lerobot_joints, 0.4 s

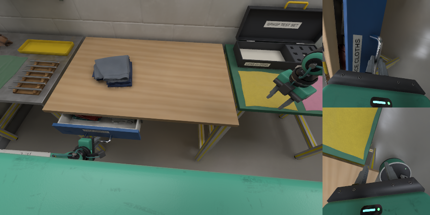R joints 86 73 -97 108 -95 79 -84, 519 -429 932, 1 1 -100, -87 -50 -1, 50. L joints 35 71 -104 122 -30 -56 23, 367 348 708, 71 -1 -70, -70 0 -71, 12. Torso joints 661. Base. Head 5 57. Camera 123 6 1438, 54 5 -84, 9 -100 0
{"right_j1.pos": 85.6, "right_j2.pos": 72.7, "right_j3.pos": -96.7, "right_j4.pos": 107.7, "right_j5.pos": -94.6, "right_j6.pos": 79.2, "right_j7.pos": -84.5, "right_grip.pos": 45, "left_j1.pos": 34.5, "left_j2.pos": 71.3, "left_j3.pos": -104.5, "left_j4.pos": 122.4, "left_j5.pos": -30.2, "left_j6.pos": -55.9, "left_j7.pos": 23.1, "left_grip.pos": 11, "t1.pos": 660.8, "forward.pos": 0.0, "left.pos": 0.0, "turn_left.pos": 0.0, "pan.pos": 5.0, "tilt.pos": 57.0}

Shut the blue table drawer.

{"right_j1.pos": 85.6, "right_j2.pos": 72.7, "right_j3.pos": -96.7, "right_j4.pos": 107.7, "right_j5.pos": -94.6, "right_j6.pos": 79.2, "right_j7.pos": -84.5, "right_grip.pos": 45, "left_j1.pos": 37.2, "left_j2.pos": 69.7, "left_j3.pos": -102.4, "left_j4.pos": 119.8, "left_j5.pos": -25.6, "left_j6.pos": -53.2, "left_j7.pos": 20.4, "left_grip.pos": 0, "t1.pos": 660.8, "forward.pos": -0.1, "left.pos": 0.0, "turn_left.pos": 0.0, "pan.pos": 4.9, "tilt.pos": 57.0}
